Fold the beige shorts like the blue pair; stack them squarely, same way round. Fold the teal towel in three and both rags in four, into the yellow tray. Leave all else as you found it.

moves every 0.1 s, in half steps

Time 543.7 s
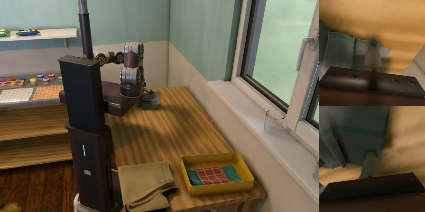C530 R468771722499599516501516401000e466648690 L468771763505600505478497598000e428672720

R499502498 L499502498
R501502496498496499500
R504500493496494499500
R507500490496492499500
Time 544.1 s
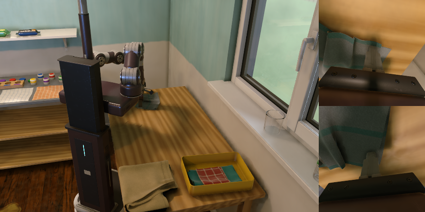C530 R469772721499599514504514401000e467648691 L468772763505600505478497598000e428672720

R509502489495488497500
R509500489495488497500
R509500487494488500500 L498500499
R509502487494488500500
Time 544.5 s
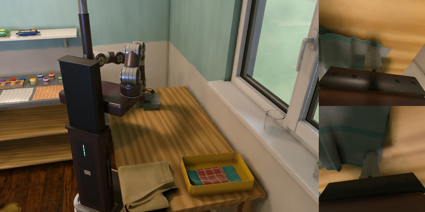C530 R471772719499600510513510401000e468647693 L468771763505600505478497598000e428672720

R509502487495488497500
R509500487495488497500 L499502498
R509500487494488500500
R509502489496488499500
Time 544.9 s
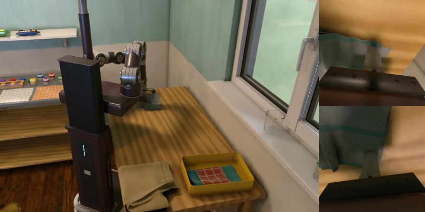C530 R473772717500600505522505403000e470647694 L468772763505600505478497598000e428672720

R510500491496488499500 L499500498
R509500489496486499500
R510500491496486499500
R509500489496486499500
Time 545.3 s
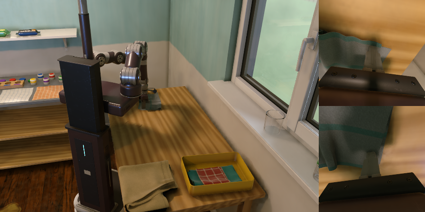C530 R475772715500600502532502405000e472647694 L468771763505600505478497598000e428672720

R510500491496488499500
R508500491498490499500
hold
hold
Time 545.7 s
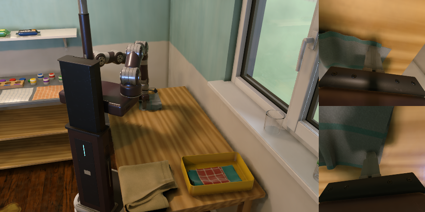C530 R477772714500600500538500407000e473647694 L468771763505600505478497598000e428672720

hold
L498502499
L498500501499500498500
L497500505
L499500511502500499500
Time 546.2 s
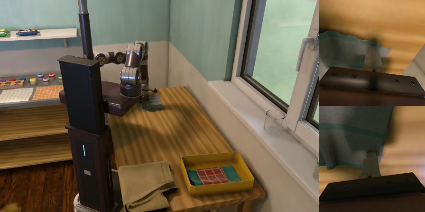C530 R477772714500600500538500407000e473647694 L468772764505600504478497598000e427672720

L497500511
L497500511
L498500513502500499500
L498500513
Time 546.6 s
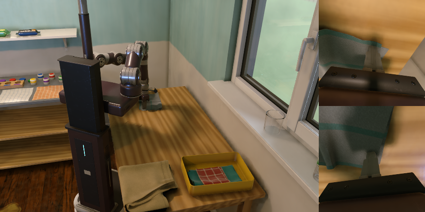C530 R477772714500600500538500407000e473647694 L468771766505600505478496598000e427674721

L497498511
L499500511502498499500
L499500511
L498498509502500499500
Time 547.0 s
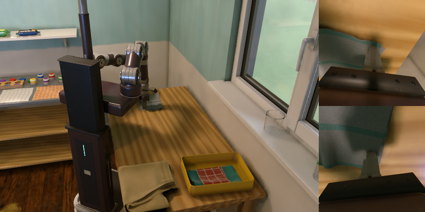C530 R477772714500600500538500407000e473647694 L468771769505600506478496597000e426677721

hold
hold
hold
R499500498498500501500 L499500498502500499500
R501500496 L498500501
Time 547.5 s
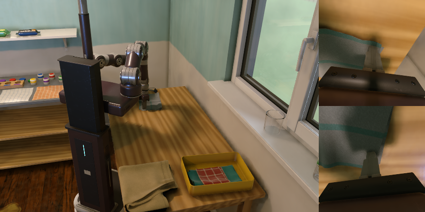C530 R477772714500600500538500407000e473647694 L468771770506600507478495597000e426677721

R500500494500502500500
R500500492500504500500 L498500501502500499500
R500500492500504500500 L498500501
R500500492500504500500 L501500502
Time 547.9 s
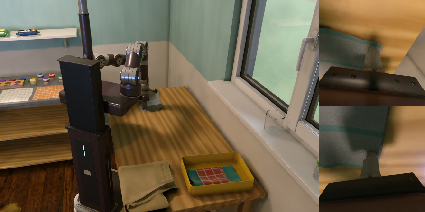C530 R477772713500600500536500407000e473647694 L468771770506600507478494597000e426677722

R498500492500504500500
R498500492500504500500 L498500501
hold
hold
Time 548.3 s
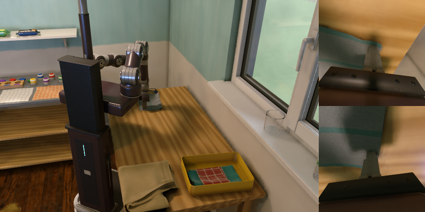C530 R477772712500600500534500406000e473647693 L468771770506600507478494597000e426678722

hold
hold
R501488496499502498500 L498488499
R503478497499502498514 L499478496500502500514
R506466500500502500507 L498468494500502500507
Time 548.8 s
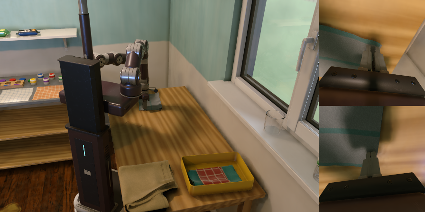C530 R478769711500600500533500406013e473644693 L468769770506600507479494598014e426675722

R513460501500504500519 L499462490500502500509
R523460508501508502500 L499460482498502499500
R535466513499510504519 L499468473498504499529
R550472521499512504500 L499474467498506499500
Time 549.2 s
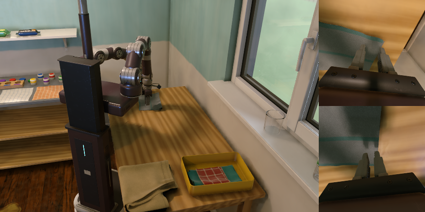C530 R484761714498600500527500404031e477638690 L468761766507600506481495598033e426664721

R558478527499512504532 L497478461497508497515
R554484528499512504500 L499484459497508497500
R549490532499510504516 L502490456497508497516
R539496543499512504500 L504496449498508499500
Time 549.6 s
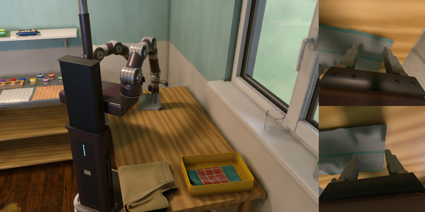C530 R496759721494600499518500402064e485639689 L468759757510599504487497599064e427654719

R532500553500512506516 L505500445498508499516
R519502561500512506500 L505504445498508499500
R510504564499512504504 L508508448498508499504
R495512562501510504500 L509512458498506499500
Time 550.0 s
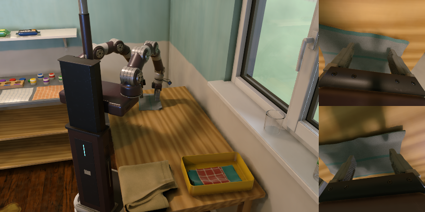C530 R500760734490599498509499400084e489647693 L470760746511599502492498600084e430650714

R485520558501508502500 L507518467
R485528544 L507524479498502501500
R489530528502502499500 L506528486498502501500
R491528513 L504526491
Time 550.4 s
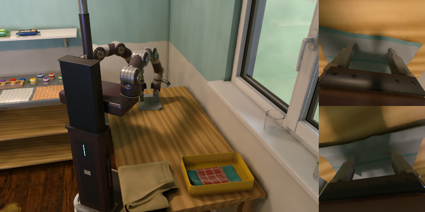C530 R498766742489599498506499400084e487657697 L472766742510599501494500600084e432654712

R493522504502502499505 L501520496499500498505
R496512501 L497512497
L498502499
R499498498500500500497 L498498499500500500497
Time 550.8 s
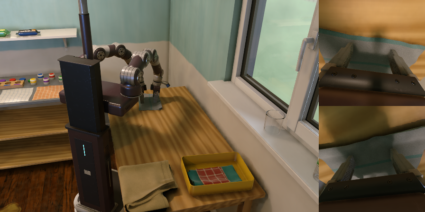C530 R497769743489599499505499400089e487661697 L472769741511599501494500600088e433657713

hold
R498498499
hold
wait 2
R499500498 L500500500
